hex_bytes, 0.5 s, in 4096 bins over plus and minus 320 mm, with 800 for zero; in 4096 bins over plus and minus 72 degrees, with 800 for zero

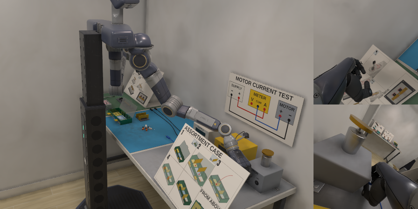R 438 781 1093, 13 98 -13, 36 -17 -92, 0, tips 15 37 105, 18 57 108, 7 45 62, -10 43 56, -22 41 51. L -85 548 2071, 15 94 31, -89 26 -37, 12, tips 17 -28 106, 17 -66 108, 6 -43 74, -10 -41 66, -22 -39 59. Base. Camera 811, 2 36 93, 100 -4 0

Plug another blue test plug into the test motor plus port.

7DB8087FD800800800FFF7DF78584C7DF8848588008008008008008008008008008007FF801800800800DE9800800800800800800800800800800800800800800800801800802
